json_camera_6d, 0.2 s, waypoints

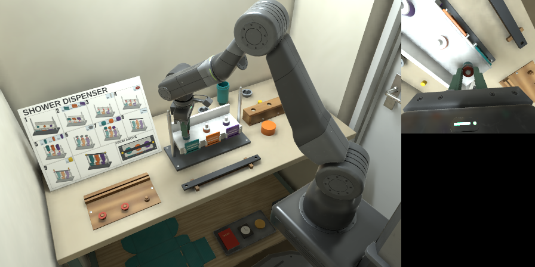R -54 -12 1188, 3 74 67, -20 66 -72, 25. Base. Camera 907, -3 -74 -67
{"arm": {"position": [-0.054, -0.012, 1.188], "rotation": [0.979, 0.114, -0.170, -0.203, 0.661, -0.723], "gripper": 0.025}, "base": [0.000, 0.000, 0.000]}

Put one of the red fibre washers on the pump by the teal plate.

{"arm": {"position": [-0.054, -0.009, 1.192], "rotation": [0.979, 0.114, -0.170, -0.203, 0.661, -0.723], "gripper": 0.000}, "base": [0.000, 0.000, 0.000]}
